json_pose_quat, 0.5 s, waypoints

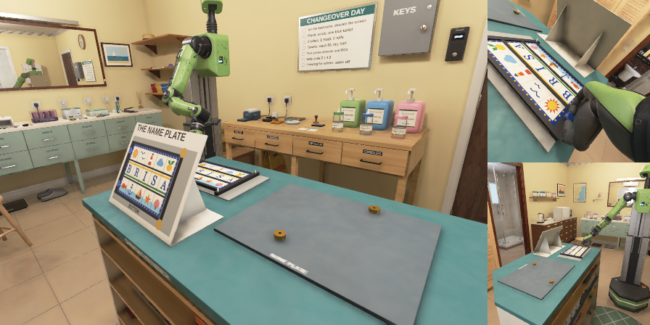R 440 -509 22, 5 0 -100, 32 -95 2, 6, tips 18 32 106, 18 61 108, 7 45 63, -11 43 56. Base. Camera 1313 -1170 367, -63 71 -32, 75 66 -3
{"arm": {"position": [0.440, -0.509, 0.022], "rotation": [0.006, 0.986, 0.163, 0.024], "gripper": 0.006, "thumb": [0.018, 0.032, 0.106], "index": [0.018, 0.061, 0.108], "middle": [0.007, 0.045, 0.063], "ring": [-0.011, 0.043, 0.056]}, "base": [0.000, 0.000, 0.000]}

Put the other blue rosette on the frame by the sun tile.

{"arm": {"position": [0.440, -0.509, 0.018], "rotation": [0.008, 0.984, 0.172, 0.033], "gripper": 0.000, "thumb": [0.018, 0.036, 0.105], "index": [0.019, 0.055, 0.105]}, "base": [0.000, 0.000, 0.001]}
